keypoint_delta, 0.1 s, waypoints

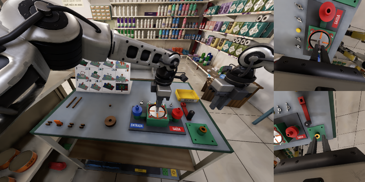R 336 289 264, 0 100 -1, 100 0 -9, 18. L 103 315 307, 0 100 1, -8 1 -100, 9. Base. Head -3 38. Camera 452, 0 62 79, 100 0 0

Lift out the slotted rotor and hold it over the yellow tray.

R500500499501500501501500501 L500497501501500507499500489 B500500500 E500499
